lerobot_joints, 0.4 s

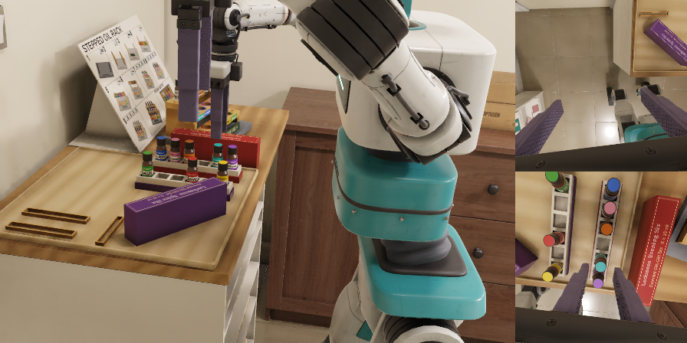R joints 93 66 -88 121 -86 94 63, 380 -284 124, 0 0 -100, -14 -99 0, 40. L joints 140 48 -102 101 -53 109 -125, 370 239 368, 0 0 -100, 0 -100 0, 128. Torso joints 379. Base. Camera 267 1065 631, 1 -91 -41, -100 -4 6
{"right_j1.pos": 93.3, "right_j2.pos": 66.5, "right_j3.pos": -87.8, "right_j4.pos": 121.3, "right_j5.pos": -86.2, "right_j6.pos": 93.8, "right_j7.pos": 63.0, "right_grip.pos": 31, "left_j1.pos": 139.8, "left_j2.pos": 48.3, "left_j3.pos": -102.3, "left_j4.pos": 100.6, "left_j5.pos": -52.5, "left_j6.pos": 108.6, "left_j7.pos": -124.9, "left_grip.pos": 100, "t1.pos": 378.7, "forward.pos": 0.0, "left.pos": 0.0, "turn_left.pos": 0.0}

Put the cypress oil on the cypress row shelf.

{"right_j1.pos": 88.2, "right_j2.pos": 66.7, "right_j3.pos": -90.2, "right_j4.pos": 121.7, "right_j5.pos": -91.7, "right_j6.pos": 88.8, "right_j7.pos": 63.0, "right_grip.pos": 31, "left_j1.pos": 139.8, "left_j2.pos": 48.3, "left_j3.pos": -102.3, "left_j4.pos": 100.6, "left_j5.pos": -52.5, "left_j6.pos": 108.6, "left_j7.pos": -124.9, "left_grip.pos": 100, "t1.pos": 378.7, "forward.pos": 0.0, "left.pos": 0.0, "turn_left.pos": 0.0}
